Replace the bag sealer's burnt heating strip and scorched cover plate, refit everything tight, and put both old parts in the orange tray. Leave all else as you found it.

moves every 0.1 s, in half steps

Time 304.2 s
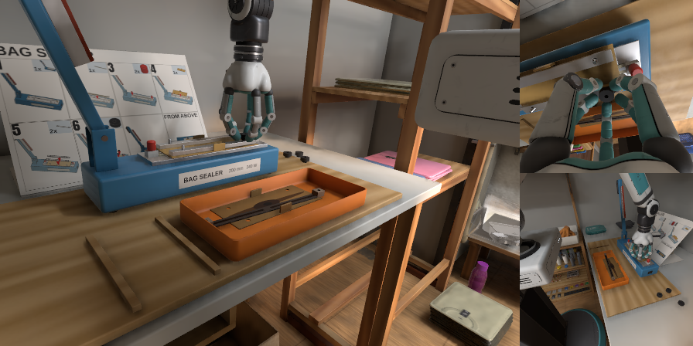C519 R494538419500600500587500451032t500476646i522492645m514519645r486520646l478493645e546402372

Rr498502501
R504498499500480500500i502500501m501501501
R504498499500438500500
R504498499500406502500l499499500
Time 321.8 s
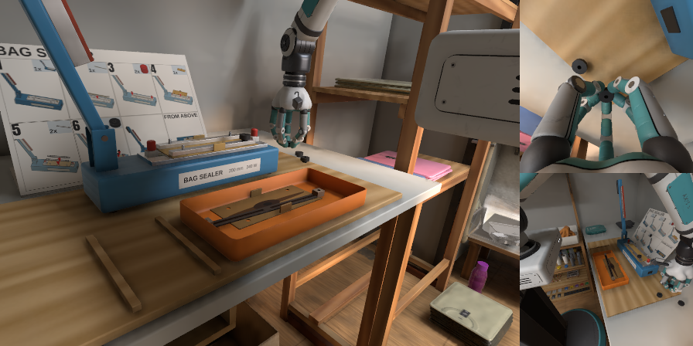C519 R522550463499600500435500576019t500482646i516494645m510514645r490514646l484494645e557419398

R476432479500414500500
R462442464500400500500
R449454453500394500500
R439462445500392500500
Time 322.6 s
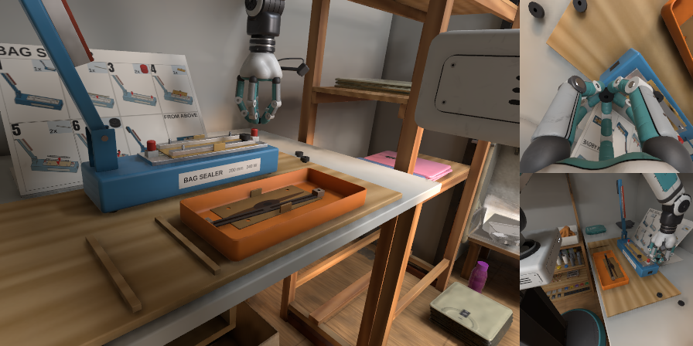C519 R499532442500600500422500437019t500482646i516494645m510514645r490514646l484494645e551406382

R436470441500394500500
R442482446500394500500
R452496454498396500500
R466510469498410500500t500510494i490504494m494489493r506488492l510504494
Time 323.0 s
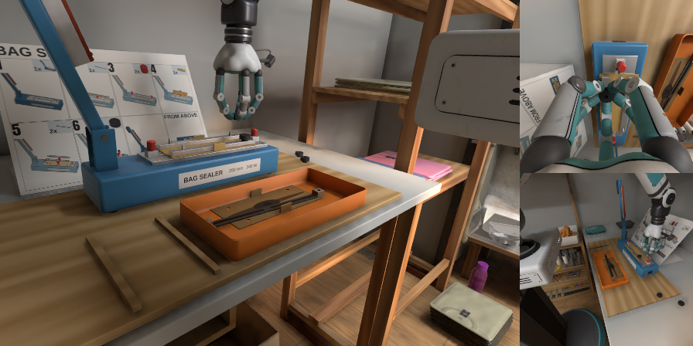C519 R487530431501600500488500401019t500482646i516494645m510514645r490514646l484494645e546405376

R479520480500428502500
R491522490500452502500
R501518496500474500500
R504508499500490500500
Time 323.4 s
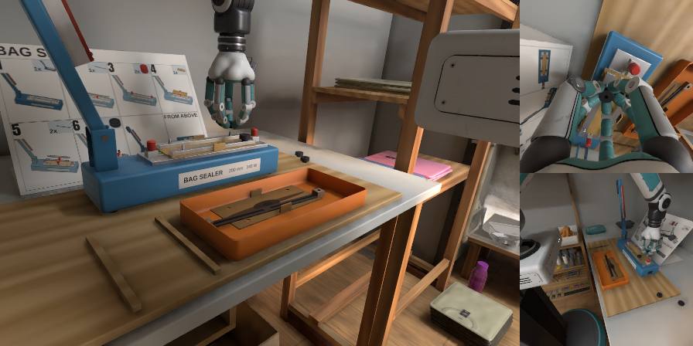C519 R485534429501600500519500402019t500482645i516494645m510514645r490514645l484494645e543407376

hold
R502498500
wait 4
R504500501
R504506501499500502500
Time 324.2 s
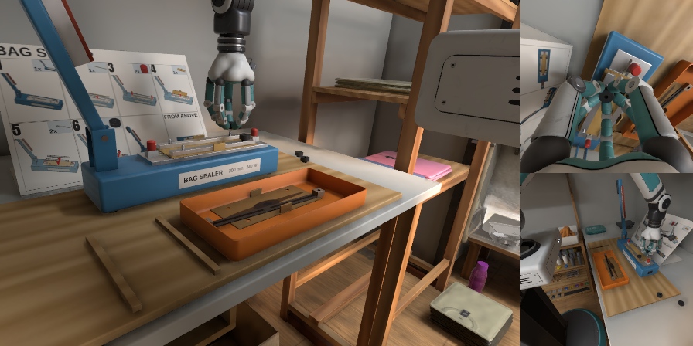C519 R485535429501600500519500402019t500482645i516494645m510514645r490514645l484494645e543407376

R504508501499494502500
R502508501500480502500
R502506500500470500500
R504504499500464500500
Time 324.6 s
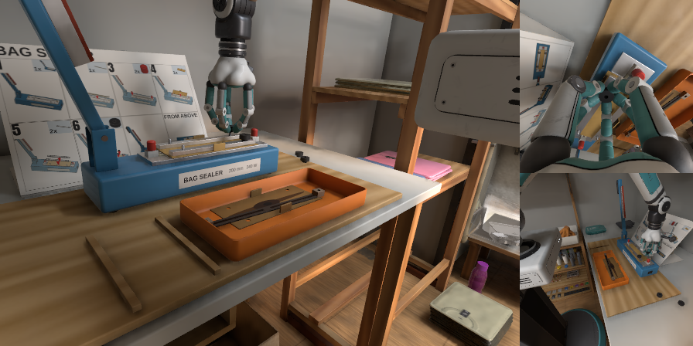C519 R485537429500600500531500405019t500482645i516494645m510514645r490514645l484494645e542408377

R502502500500462500500
R502502500500462500500
R502504500500466500500
hold
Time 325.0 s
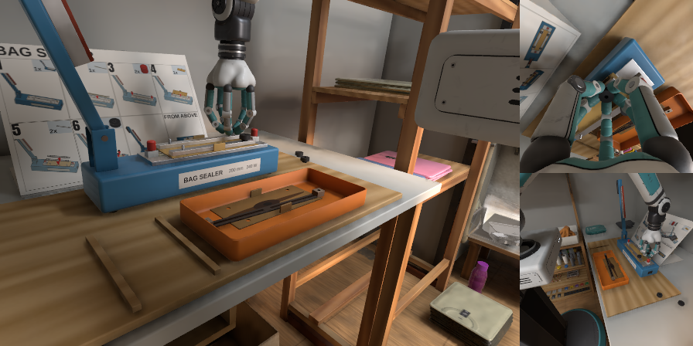C519 R485538429500600500555499417019t500482645i516495645m510514645r490514645l484494645e542409377

R502500500500494502500
Rt500510495m495488493r506488493l509504495
hold
hold
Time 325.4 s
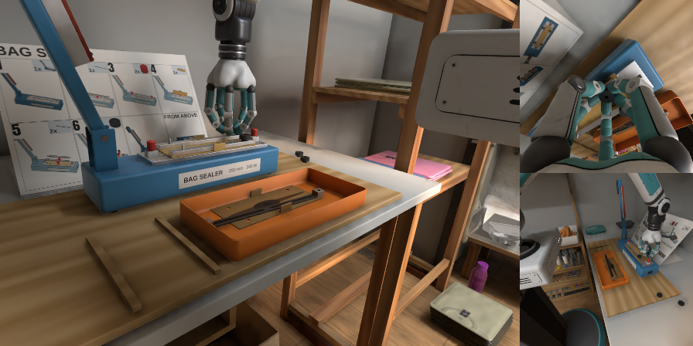C519 R485538429500600500558500418019t500482645i517495645m510514645r490514645l484494645e542409377

R502500500500546500500
R502500500500590500500
R502500500500608500500
R502500500500608500500
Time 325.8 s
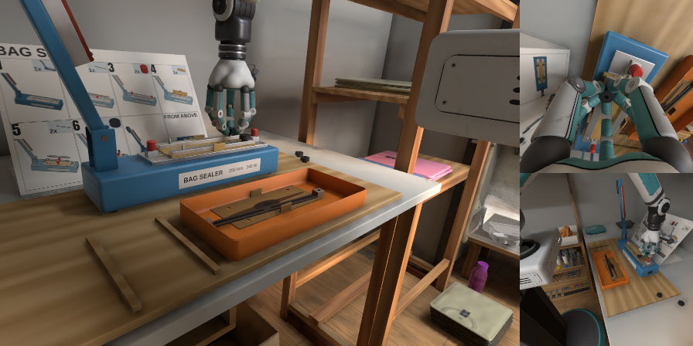C519 R485538429500600500501500400019t500482645i516494645m511514645r490514645l484495645e542409377

R502500500500610500500
R504500499500610500500
R504500499500610500500
R502500500500610500500
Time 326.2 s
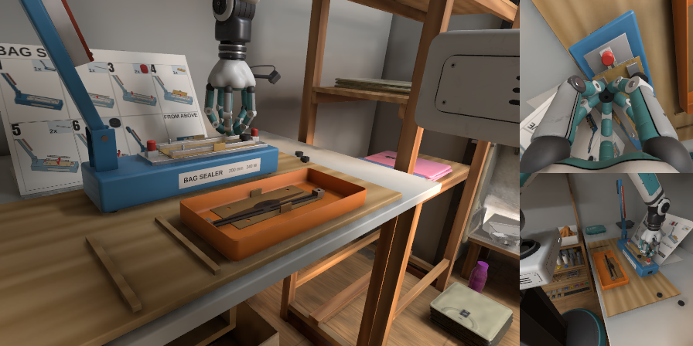C519 R485538429500600500429500429019t500482645i516494645m511514645r490514645l484495645e542408377

R502500500500610500500
R502500500500608500500
R502500500500608500500
R502500500500610500500
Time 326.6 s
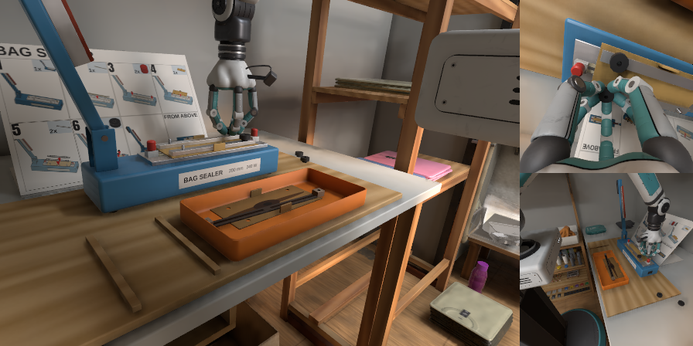C519 R485538429500600500400500501019t500482645i516494645m511514645r490514645l484495645e542409377

R504500499500610502500
R504500499500608502500i491505495m493490494r505487493l509502496
R502500500500608500500
R502500500500608500500
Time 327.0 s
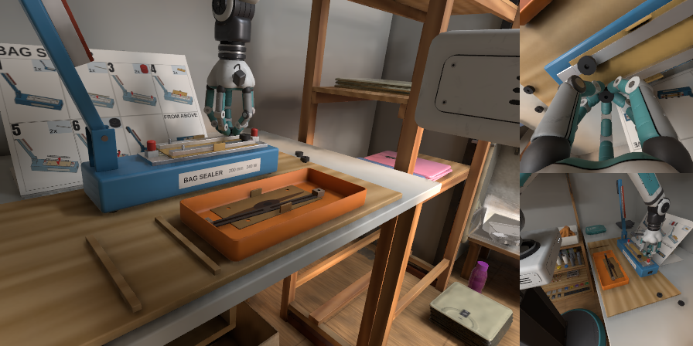C519 R485538429500600500431500572019t500482646i516494645m510514645r490514645l484494645e542409377

R502500500500608500500
R504500499500608500500
R504500499500608500500
R504500499500608502500
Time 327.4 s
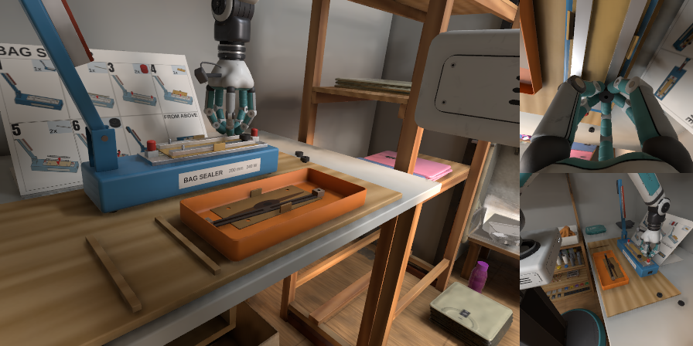C519 R485538429501600500503500600019t500482645i516495645m510514645r490514645l484494645e542409377

R502500500500608502500
R502500500500608500500
R502500500500608500500t500511494m495489493l509504495
R502500500500608500500
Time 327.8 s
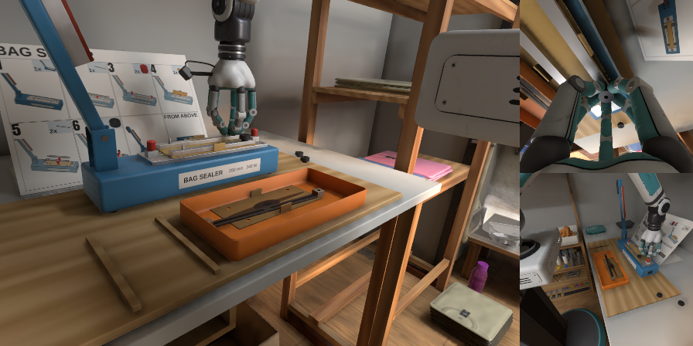C519 R485538429500600500574500568019t500482645i516495645m510514645r490514645l484494645e542409377

R502500500500608500500
R502500500500608500500
R502500500502608500500t500510495i492503496m495490494r505488493l508503496
R502500500502608500500t500505498i496502498m498495498r502494497l504501498
